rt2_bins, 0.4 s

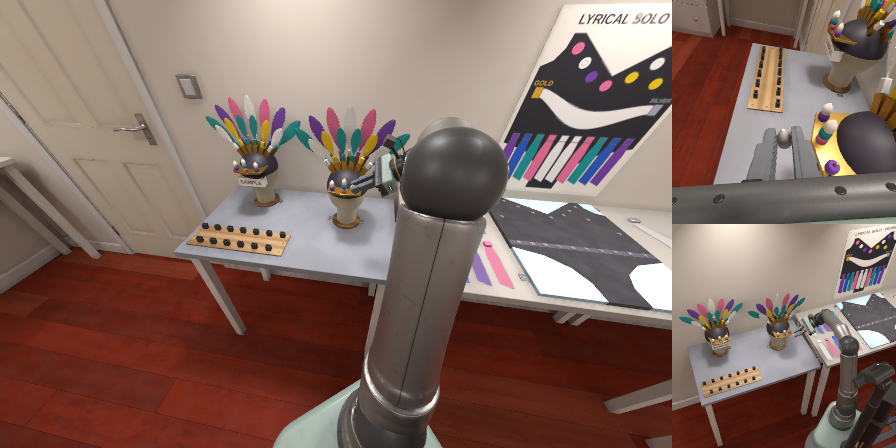R 498 -204 271, 56 64 -52, 82 -52 24, 14. Base. Head -27 40. Camera 8 112 612, 68 -35 -64, -45 -89 0

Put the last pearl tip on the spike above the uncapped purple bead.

0 163 94 117 182 142 123 255 128 128 128 128 128
